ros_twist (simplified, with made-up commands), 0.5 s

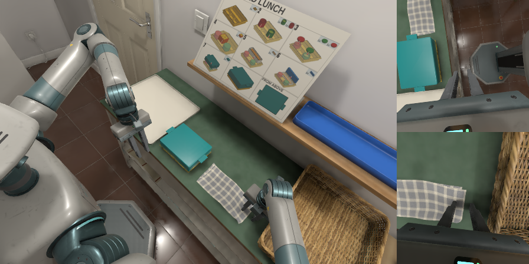R 530 -454 13, 0 1 -100, -8 -100 -1, 42. L 362 2 131, 0 -24 -97, -100 -1 0, 28. Base. Camera 171 -380 825, 49 34 -80, 68 -72 11

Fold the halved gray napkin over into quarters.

right_twist: {linear: {x: 0.001, y: 0.018, z: -0.002}, angular: {x: 0.01, y: 0.00, z: 0.00}}
right_gripper: {position: 0.042}
left_twist: {linear: {x: 0.000, y: 0.000, z: 0.000}, angular: {x: 0.00, y: 0.00, z: 0.00}}
left_gripper: {position: 0.028}
cmd_vel: {linear: {x: 0.000, y: 0.000}, angular: {z: 0.000}}
